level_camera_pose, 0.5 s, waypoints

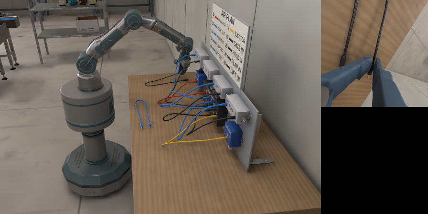R 133 824 1918, -13 92 37, -32 -39 86, 8. Base. Camera 1663, -1 50 87, 100 1 0
R533706730487592537468461586008 B500500500

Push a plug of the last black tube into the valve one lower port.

R525707743474595514429471564005
